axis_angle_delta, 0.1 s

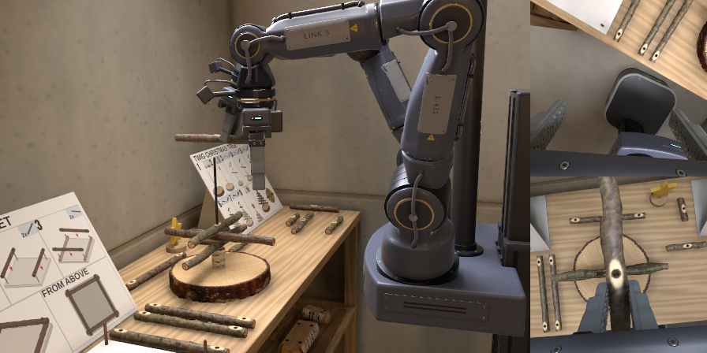R 514 2 366, 36 -4 -93, -10 -99 0, 20. L 331 330 342, 0 0 -100, 34 -94 0, 110. Base. Camera 29 1238 535, 30 -93 -20, -95 -30 -2

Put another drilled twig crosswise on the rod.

right position: 0.1 1.0 -0.5; gripper: 0.0
left position: 0.0 0.0 0.0
base: 0.0 0.0 0.0
